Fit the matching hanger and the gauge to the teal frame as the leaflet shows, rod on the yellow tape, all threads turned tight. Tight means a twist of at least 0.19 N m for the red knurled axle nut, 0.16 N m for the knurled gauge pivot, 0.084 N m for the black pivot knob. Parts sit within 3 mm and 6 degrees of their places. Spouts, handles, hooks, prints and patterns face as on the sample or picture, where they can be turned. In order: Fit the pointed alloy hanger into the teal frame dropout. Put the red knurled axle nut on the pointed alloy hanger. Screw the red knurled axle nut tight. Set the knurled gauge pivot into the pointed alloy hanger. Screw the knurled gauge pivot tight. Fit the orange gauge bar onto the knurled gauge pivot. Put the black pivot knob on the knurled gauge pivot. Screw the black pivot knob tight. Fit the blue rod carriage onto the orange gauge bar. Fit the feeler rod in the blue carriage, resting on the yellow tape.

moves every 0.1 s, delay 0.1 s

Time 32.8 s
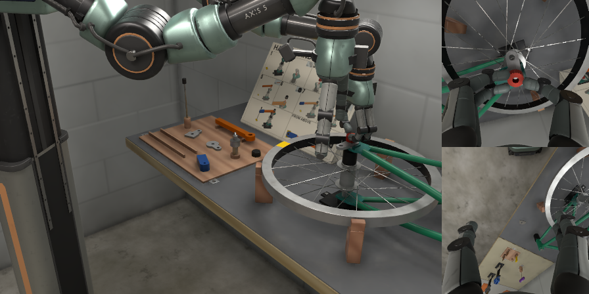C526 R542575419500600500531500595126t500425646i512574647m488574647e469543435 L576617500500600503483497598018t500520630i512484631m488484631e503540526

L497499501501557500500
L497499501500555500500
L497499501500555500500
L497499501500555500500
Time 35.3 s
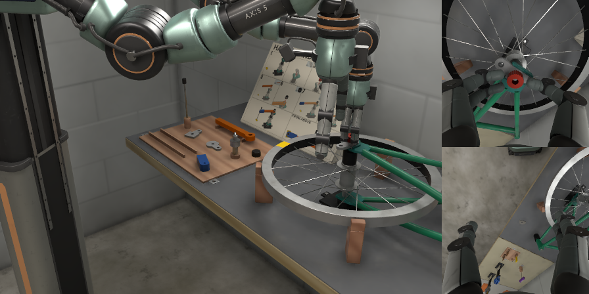C526 R542575419500600500531500595126t500425646i512574647m488574647e469543435 L575617501500600500527500596033t500525630i512476631m488476631e502543528

L498500500500442500500
L497500500500443500500
L497500500500442500500
L497500500500443500500
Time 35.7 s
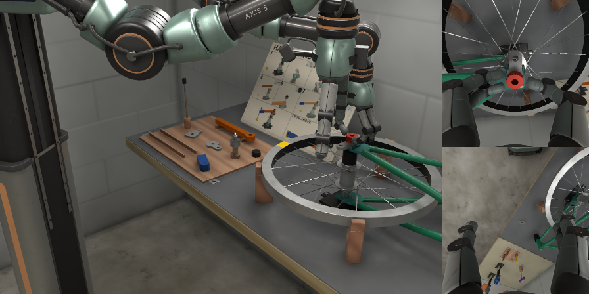C526 R542575419500600500531500595126t500425646i512574647m488574647e469543435 L575618501499600500445500583033t500525630i512476631m488476631e502542528

L498500500500444499500
L498500501500443499500
L498500501500443500500
L498498500500443500500
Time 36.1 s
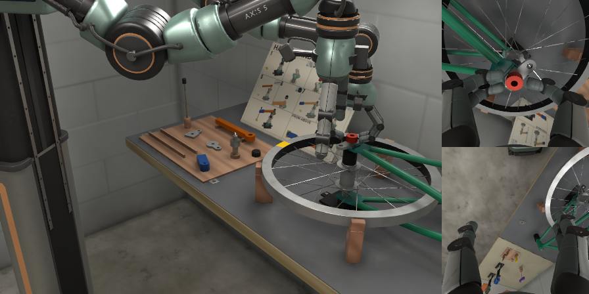C526 R542575419500600500531500595126t500425646i512574647m488574647e469543435 L575619500500600500401500515033t500525630i512476631m488476631e502543528

L498498500500443500500
L497499500500444500500
L498498501500442500500
L498498501500443500500
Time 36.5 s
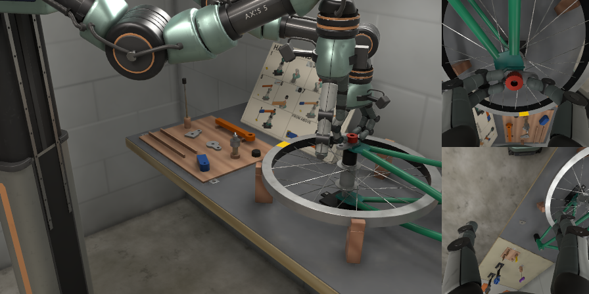C526 R542575419500600500531500595126t500425646i512574647m488574647e469543435 L575619500500600500423500436033t500525630i512476631m488476631e502542527

L498498501500442500500
L498498500500443500500
L498499500501444500500
L498499501501443500500t500496500i500503500m500503500
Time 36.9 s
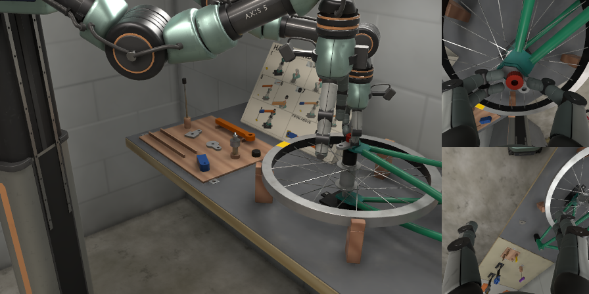C526 R542575419500600500531500595126t500425646i512574647m488574647e469543435 L576619500500600500497500400033t500525630i512476631m488476631e502542527

L498498501500444500500t500493500i500506500m500506500
L498498501500443499500t500494500
L498498501500460499500i500506500m500506500
L497498501500483500500t500503500i500506500m500506500
